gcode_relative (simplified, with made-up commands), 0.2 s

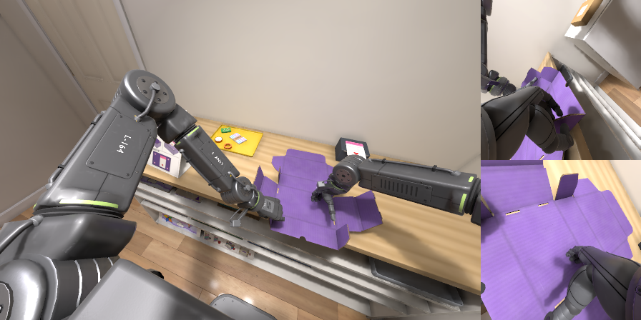R 502 -137 39, -48 -22 -85, 78 34 -52, 81, tips 13 -26 94, 17 104 95, 4 102 96, -10 105 93, -24 101 75. L 404 26 41, 27 -5 -96, -11 99 -9, 8, tips 15 -23 91, 15 -50 92, 5 -37 62, -8 -34 55, -18 -33 50. Base. Camera 124 30 567, 67 26 -69, 37 -93 0

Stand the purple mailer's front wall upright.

T1 G91 G1 X0.3 Y0.0 Z-0.2
T1 M100 (index) 1.1 -0.2 0.2
T2 G91 G1 X-0.6 Y-1.4 Z0.4 A0.0 B0.0 C0.0 S2.2
T2 M100 (thumb) 0.3 -2.3 0.2
T2 M100 (index) 0.3 3.0 0.1
